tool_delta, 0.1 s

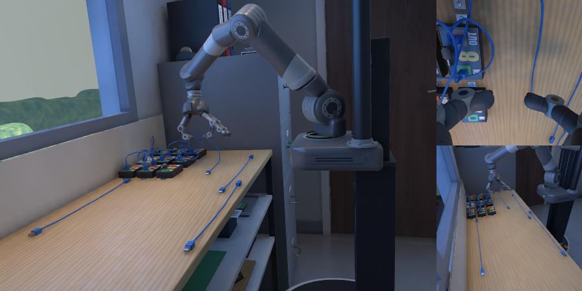R -106 261 1508, 1 98 -18, 95 -6 -29, 38, tips 0 -32 158, 30 124 157, 0 30 160, -30 125 157. Base. Camera 378, -2 19 98, 100 9 0

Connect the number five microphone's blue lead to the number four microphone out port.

R463524508499493500499t500500500i500500500m500500500r500500500 B500500500
